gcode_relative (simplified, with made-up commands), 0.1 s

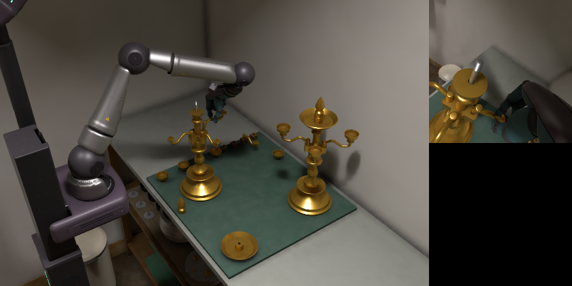R 536 19 300, -15 -4 -99, -10 100 -2, 0, tips 15 37 124, 17 55 125, 6 44 65, -10 42 57, -22 41 52. Base. Camera -218 -1239 1258, 42 69 -59, 85 -53 -3

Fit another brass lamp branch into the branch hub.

G91 G1 X-0.4 Y0.1 Z-2.3
M100 (index) -1.0 0.0 1.0
